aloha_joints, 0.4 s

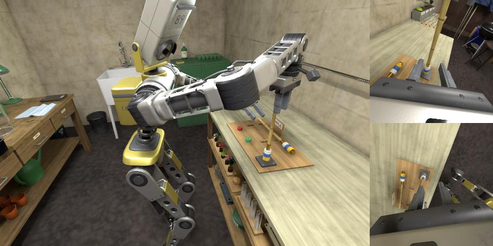R joints 111 26 -94 74 -74 100 99, 507 -132 328, 0 0 -100, -76 -65 0, 36. L joints 46 43 -50 111 -101 42 -17, 485 31 215, 38 -82 -42, -91 -42 0, 40. Torso joints 409. Base. Camera 225 -748 627, -9 87 -49, 100 6 -7
[0.802, 0.753, -0.876, 1.936, -1.758, 0.735, -0.304, 0.36, 1.933, 0.449, -1.633, 1.299, -1.283, 1.753, 1.730, 0.33, 0.409, 0.000, 0.000, 0.000]

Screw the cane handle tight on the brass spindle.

done
